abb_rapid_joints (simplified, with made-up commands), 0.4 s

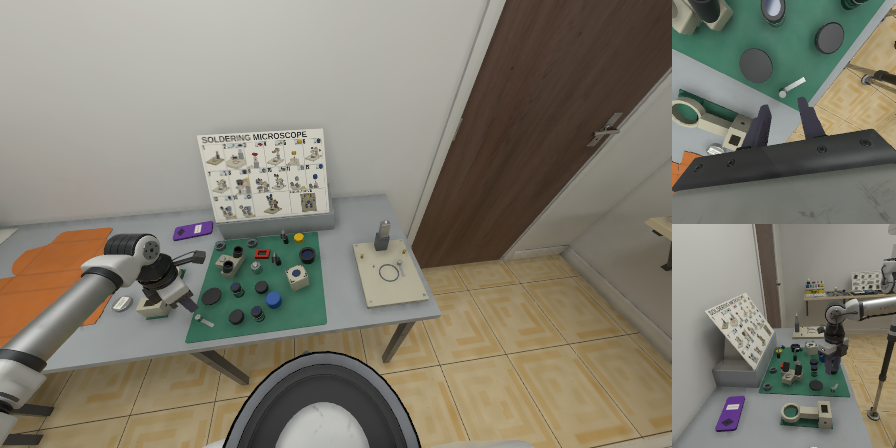R joints -100 94 98 108 89 81 40, 569 345 108, 0 -1 -100, -74 -68 1, 38. Torso joints 638. Base. Camera 250 -11 681, 69 -9 -72, -13 -99 0
MoveAbsJ [-99.9,93.6,98.2,108.0,88.6,81.2,39.7], v10, fine, tool0;
g_MoveTo 38.0;
Set_torso [638.2];
Set_base [0.0,0.0,0.0];

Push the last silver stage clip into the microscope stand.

MoveAbsJ [-99.4,90.1,102.8,105.7,92.9,77.7,38.6], v150, fine, tool0;
Set_base [0.0,0.2,0.0];
